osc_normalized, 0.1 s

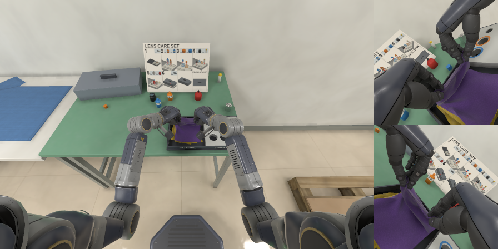R 571 -50 939, 33 19 -92, 80 47 38, 0, tips 13 40 125, 21 51 126, 4 52 125, -12 46 121, -28 89 109. L 571 47 940, 31 -22 -92, -75 55 -38, 0, tips 16 -41 125, 23 -53 127, 4 -51 126, -12 -48 121, -28 -49 109. Base. Head 0 52. Camera 109 0 1499, 62 0 -78, 0 -100 0

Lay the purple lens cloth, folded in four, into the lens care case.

[-0.032, -0.001, -0.029, 0.001, -0.007, -0.002, 0.99, 0.000, 0.000, 0.000, 0.000, 0.000, 0.000, 0.000, 0.000, 0.000, 0.000, 0.000, 0.000, 0.000, 0.000, 0.000, -0.029, 0.000, -0.026, -0.007, -0.005, 0.003, 1.00, 0.000, 0.000, 0.000, 0.000, 0.000, 0.000, 0.000, 0.000, 0.000, 0.000, 0.000, 0.000, 0.000, 0.000, 0.000, 0.000, 0.000, 0.000, 0.000, 0.000]
